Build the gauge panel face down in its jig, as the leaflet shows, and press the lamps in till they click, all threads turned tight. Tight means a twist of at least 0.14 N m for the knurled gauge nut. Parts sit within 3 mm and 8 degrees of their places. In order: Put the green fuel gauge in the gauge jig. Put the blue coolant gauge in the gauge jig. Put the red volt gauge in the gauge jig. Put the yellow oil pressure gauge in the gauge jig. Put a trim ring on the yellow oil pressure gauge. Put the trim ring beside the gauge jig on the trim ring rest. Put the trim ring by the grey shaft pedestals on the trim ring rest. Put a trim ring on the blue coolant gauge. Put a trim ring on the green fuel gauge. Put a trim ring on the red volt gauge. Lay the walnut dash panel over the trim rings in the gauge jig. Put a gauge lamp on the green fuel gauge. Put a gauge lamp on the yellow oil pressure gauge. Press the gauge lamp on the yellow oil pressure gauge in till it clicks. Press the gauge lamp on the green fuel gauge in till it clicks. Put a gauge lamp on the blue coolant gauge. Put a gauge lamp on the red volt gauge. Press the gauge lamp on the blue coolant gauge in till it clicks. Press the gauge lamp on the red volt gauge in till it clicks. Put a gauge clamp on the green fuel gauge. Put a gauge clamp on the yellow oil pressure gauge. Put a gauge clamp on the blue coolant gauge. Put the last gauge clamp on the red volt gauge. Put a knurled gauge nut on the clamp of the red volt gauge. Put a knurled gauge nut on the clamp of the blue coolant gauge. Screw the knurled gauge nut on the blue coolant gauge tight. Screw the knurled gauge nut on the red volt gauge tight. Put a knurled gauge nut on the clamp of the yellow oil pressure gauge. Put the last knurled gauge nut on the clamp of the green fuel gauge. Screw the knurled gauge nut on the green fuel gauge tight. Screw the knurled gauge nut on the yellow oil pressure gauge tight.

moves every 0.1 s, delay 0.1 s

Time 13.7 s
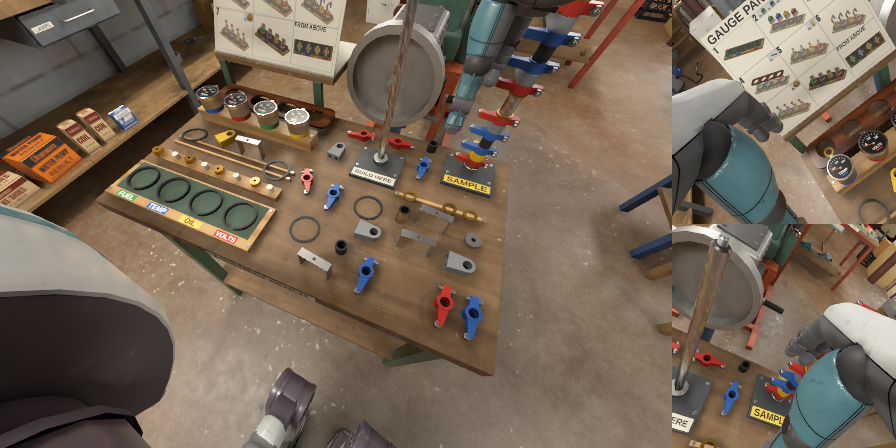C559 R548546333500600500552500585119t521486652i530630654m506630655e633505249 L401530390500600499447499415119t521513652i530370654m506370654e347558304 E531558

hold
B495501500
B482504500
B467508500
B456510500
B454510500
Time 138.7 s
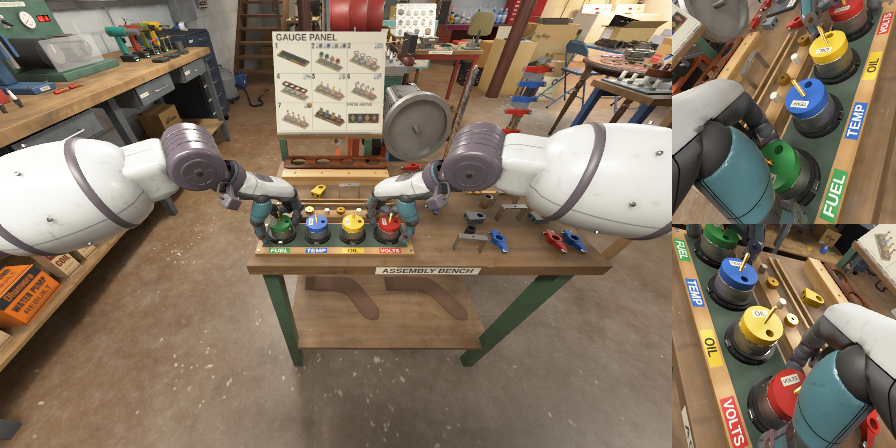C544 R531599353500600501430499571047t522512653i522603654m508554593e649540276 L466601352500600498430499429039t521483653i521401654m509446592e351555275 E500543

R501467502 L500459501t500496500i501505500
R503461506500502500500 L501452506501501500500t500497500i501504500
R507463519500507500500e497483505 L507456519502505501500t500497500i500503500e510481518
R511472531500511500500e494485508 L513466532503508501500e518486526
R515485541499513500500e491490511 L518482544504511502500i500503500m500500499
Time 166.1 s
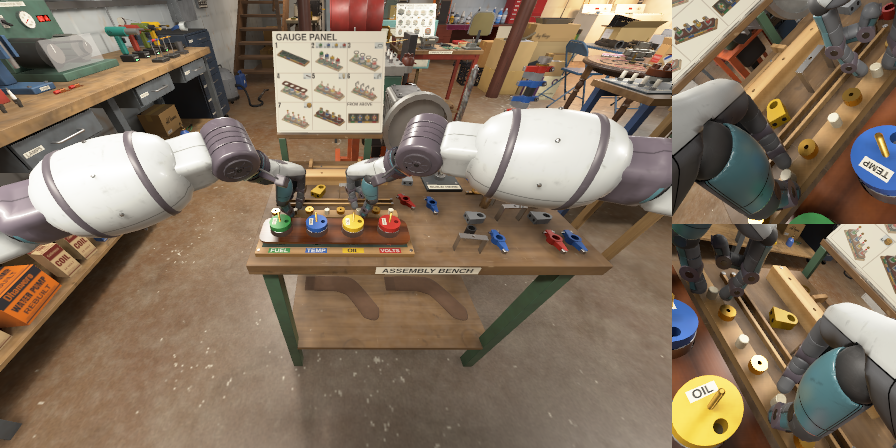C544 R515600373496600505443494582003t521542654i524576655m508554593e634538293 L472603372503600504459505409004t522459653i524425655m508446593e361558286 E500543

Rt500505500i501495500 Lt500496500i500506500
Rt500503499i500497499 Lt500499499i500503499
Rt501506498i501494498m500500498 Lt500495498i501506497m500500498
R500501500t501509497i501491497m500499496 Lt501492497i502509496m500501496
Rt501509497 Lt501490497
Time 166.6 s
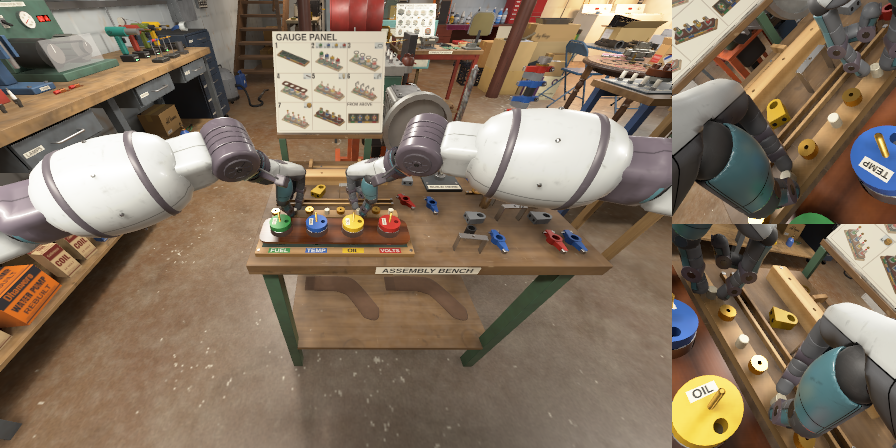C544 R515600373496600505443494582000t521544653i524574655m508554591e634538293 L472603372503600504459505409001t521458653i524428654m509446591e361558286 E500543

R500499500t501510497i502489497m500500496 L500499500t501491498i501508498m500500496
R500493500m500500496 L500492500m500500496
R500484500m500500496 L500484501m500500496
R500473500m500500496 L500473500m500500496
R500466497500501500500 L500467497e499484503
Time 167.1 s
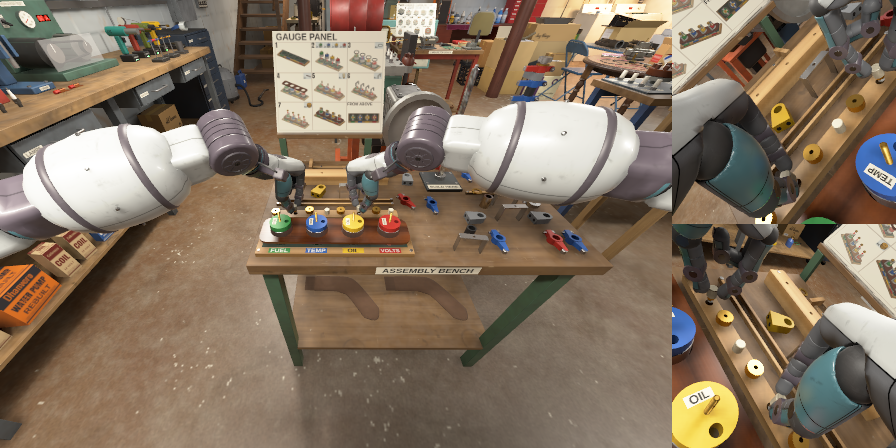C544 R515596373496600505443494582000t521545653i524573655m508554585e634537293 L472598372503600504459505409000t521457653i524428655m509446585e361556286 E500543

R499465485500504500500m500500496 L499465485m500500496e494482498
R497469470500507500500 L497469471e490483492
R496480459500510500500m500501497 L496480459m500500497
R496493456500511499500e506492494 L496493456m500499498
R497505466500508499500 L498505466
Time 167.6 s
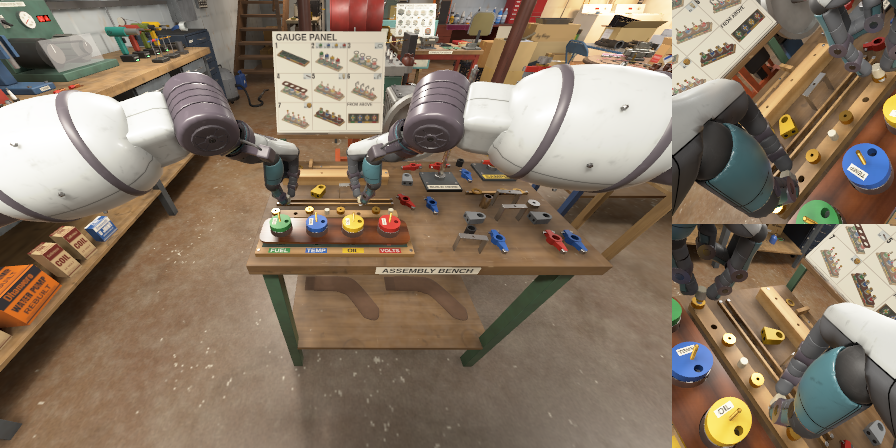C544 R514582358497600506454493589000t521545653i524573655m509555580e637530290 L471584357503600505459506409000t521457653i524428655m509446580e355549282 E500543

R498508481499505500500 L499508481m500499498
R500508493 L500507493
R500503499
hold
Rm500501499 L500500499
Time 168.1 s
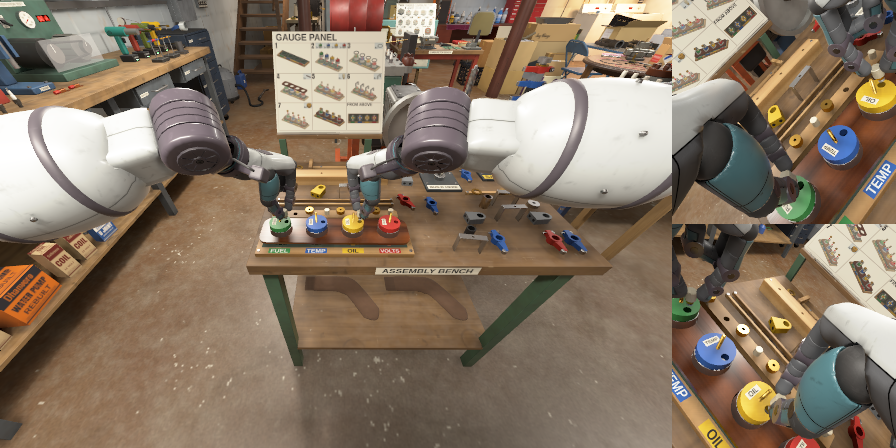C544 R514584352497600505458494591000t521545653i524573655m509555580e638531289 L470586352503600504459505409001t521457653i524428655m509445578e354550279 E500543

hold
hold
R500501500 L500501500
R501504500 L500503500
R501506500 L501505500
R500506500 L501506500
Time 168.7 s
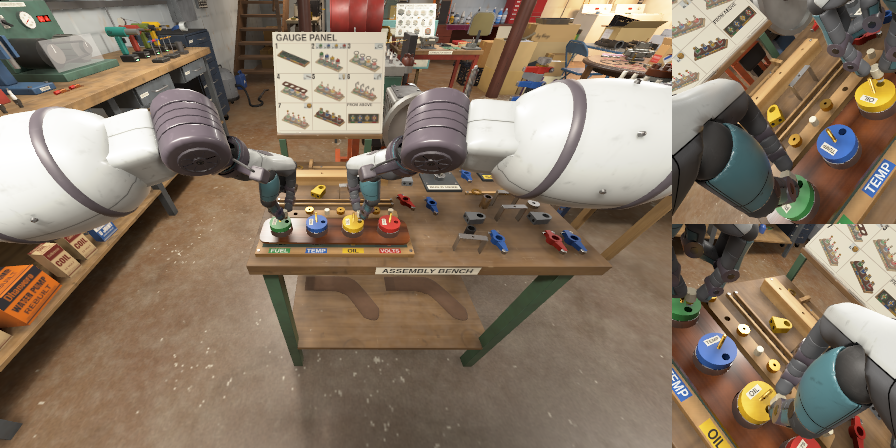C544 R514585352497600505458494591000t521545653i524573655m509556579e638531289 L470587352503600504458505409001t521457653i524428655m509445578e354550279 E500543

R500505500 L500505500
R500505500 L500505500
R500505500 L500505500
R500505500 L500505500
R500505500 L500504500
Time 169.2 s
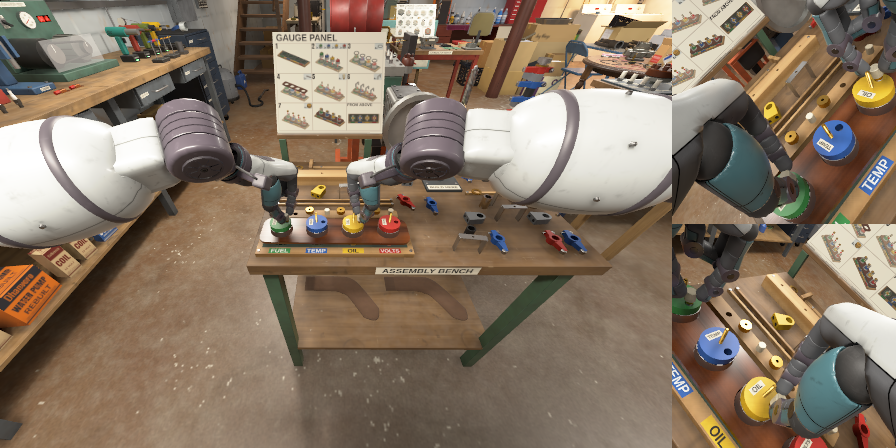C544 R514588352497600505458494591000t521545653i524573655m509556579e638533289 L471590352503600504458505409001t521457653i524428655m509445578e354552279 E500543

hold
L500501500
R500500500 L500500500
hold
hold
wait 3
